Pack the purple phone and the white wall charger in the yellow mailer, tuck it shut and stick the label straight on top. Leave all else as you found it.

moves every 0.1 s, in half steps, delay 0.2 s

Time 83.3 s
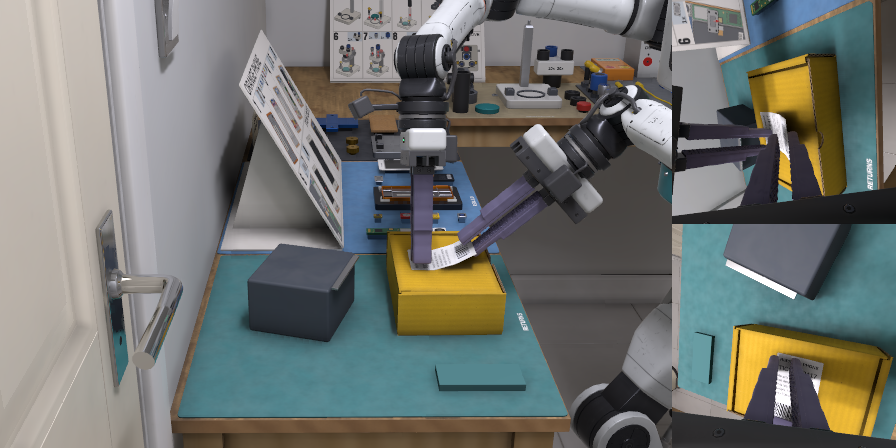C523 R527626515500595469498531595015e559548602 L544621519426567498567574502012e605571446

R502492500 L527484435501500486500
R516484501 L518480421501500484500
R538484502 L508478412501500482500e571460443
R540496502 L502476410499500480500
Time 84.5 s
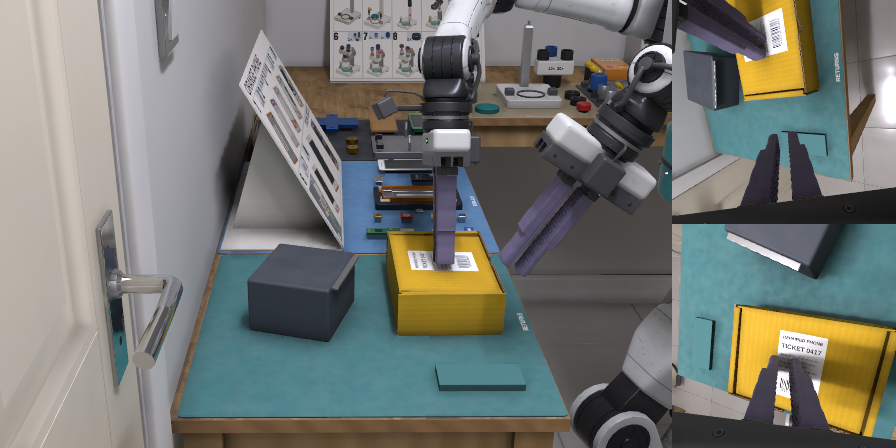C523 R534626515500595469498531595015e559546605 L550612482445584499584555502012e633560423

R536482502
R540496502e504480508
R526512501e502490502
R512520499
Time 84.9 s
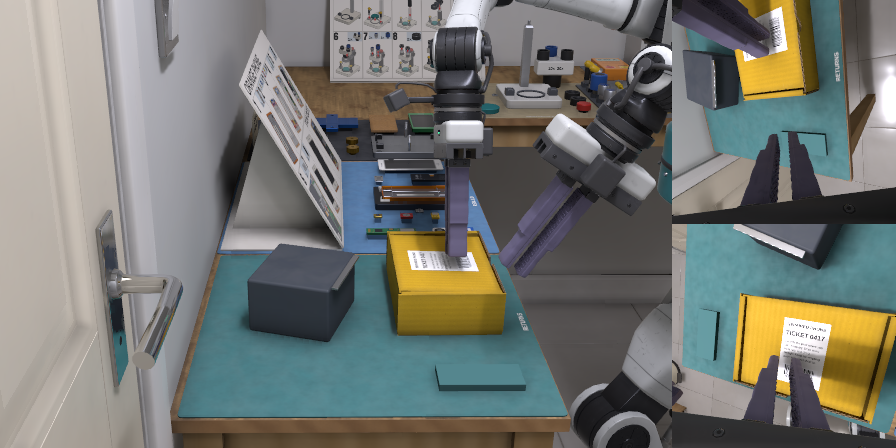C523 R540624516500595469498531595015e560542607 L550612482445584499584555502012e633560423

R504524500
R500518500
hold
R498506500
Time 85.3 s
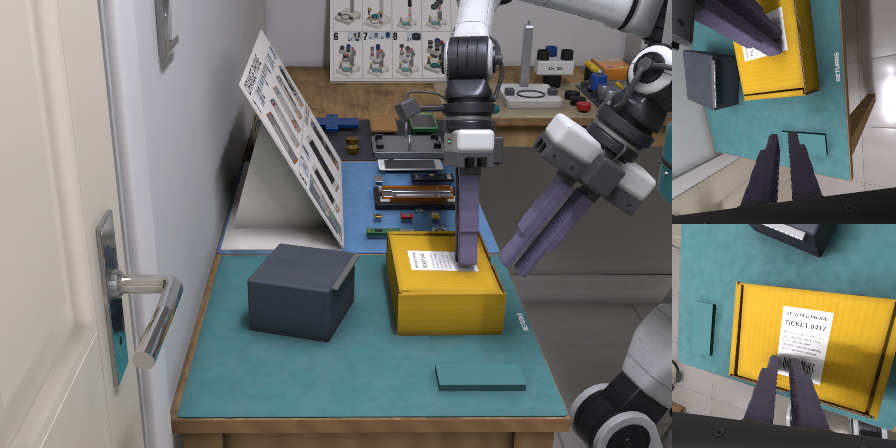C523 R542626515500595469498531595015e560543606 L550612482445584499584555502012e633559424

R498488500
R472478505
R429480511
R419496514
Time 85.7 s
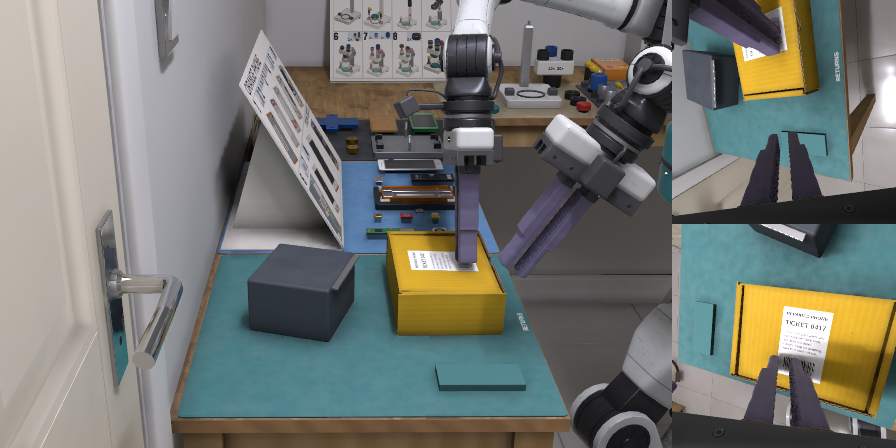C523 R539624516500595469498531595015e560542607 L550612482445584499584555502012e633560423

R443508509
R474518505
R490522502
R498520500
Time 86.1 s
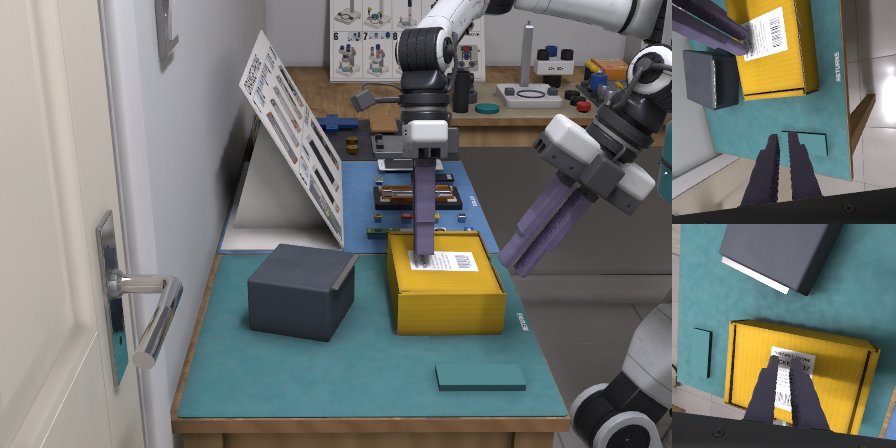C523 R527625518501595469498531595015e559547605 L550612482445584499584555502012e633560423

hold
hold
hold
hold
hold
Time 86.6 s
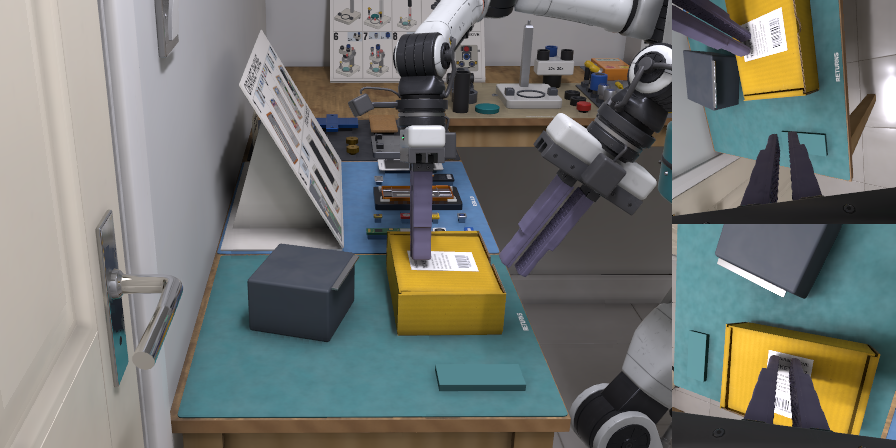C523 R527626518500595469498531595015e559548605 L550612482445584499584555502012e633560424

L496502498
hold
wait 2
R498498500500500500540 L500496496498500496540
R500478502500500500540 L500490492498500494540
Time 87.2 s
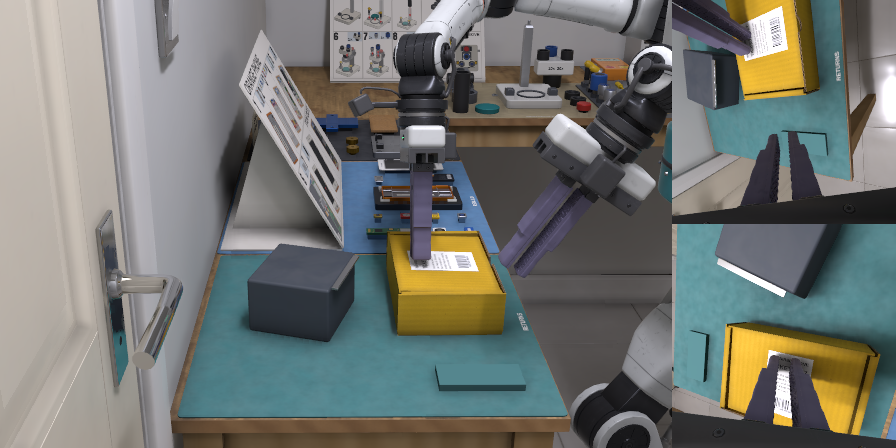C523 R527626518500595469498531595015e559548605 L550612482445584499584555502012e633560423

R503450512500500500540 L500480490500500492540
R511432527500500500535 L505474484500500490540
R516430549 L505472482501500486535
R521436569 L503472480501500486500
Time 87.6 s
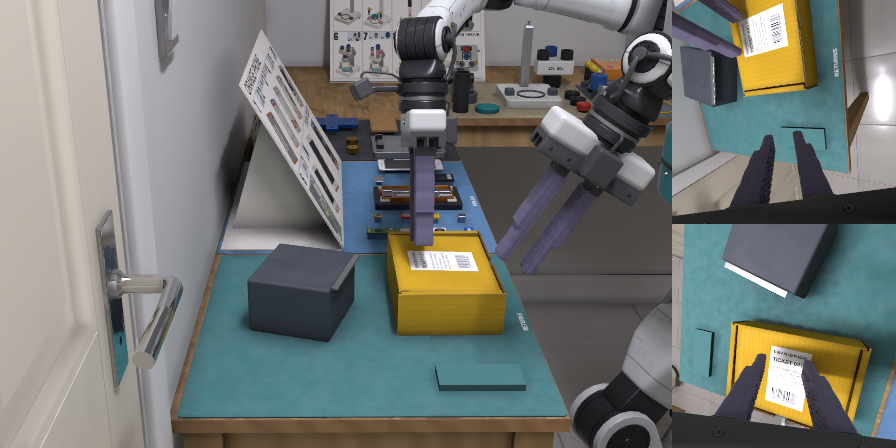C523 R528617521500595469498531595060e560543609 L550608480451587499587549502046e632557424

R520442575 L503472484501500486500
R521448569 L505474486501500488500
R518460551 L503480488500500492500
R510474533e513484531 L502488490500500494500
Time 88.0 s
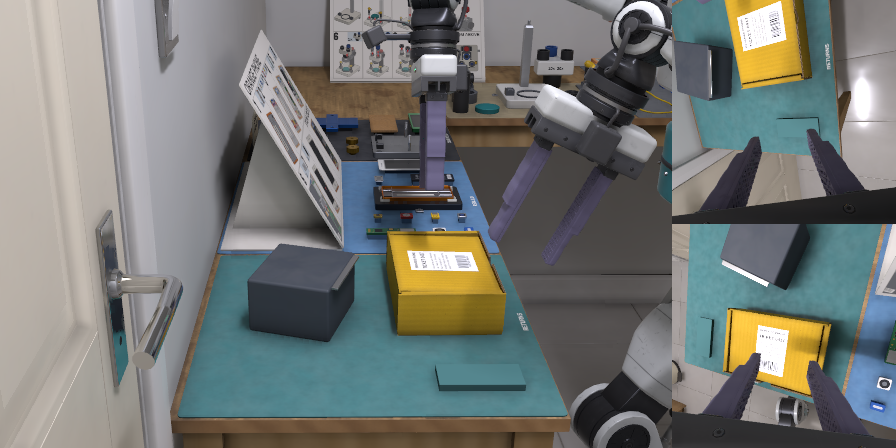C523 R532604536500595469498531595060e563535625 L551602476460592500592540502060e631554425

R505490516e507490512
R502498504 L500500498
hold
hold
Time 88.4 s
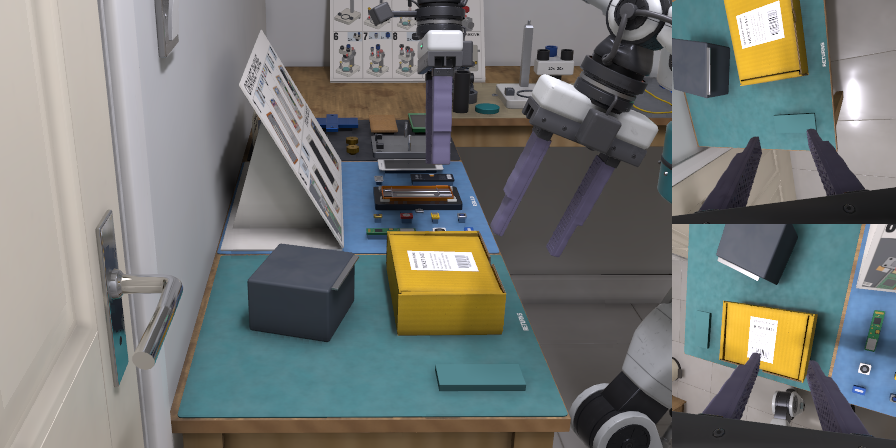C523 R534600541500595469498531595060e565533630 L552600475462593500593538502060e631553425

L500500500
hold
hold
hold
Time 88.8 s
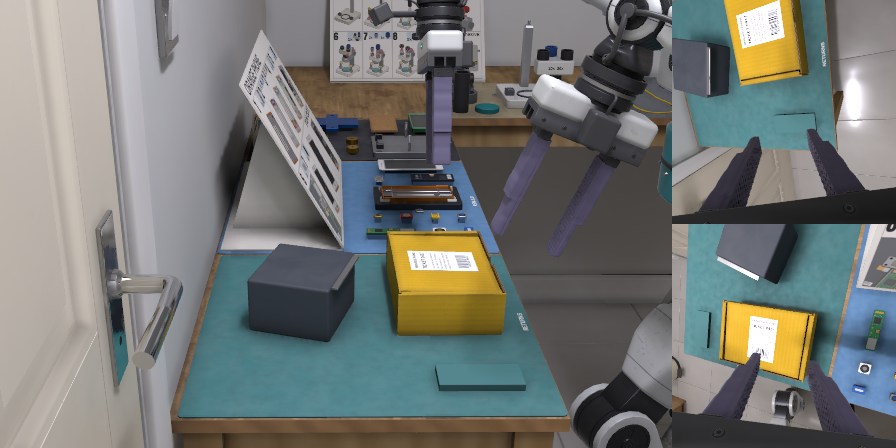C523 R534600541500595470498530595060e565533629 L551600475462593500593538502060e631553425

hold
hold
hold
hold
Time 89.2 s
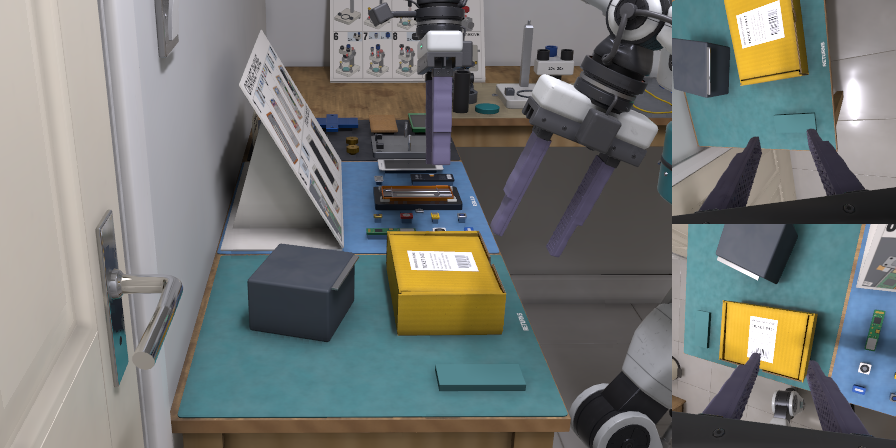C523 R534600541500595470498530595060e565533629 L551600475462593500593538502060e631553425

done
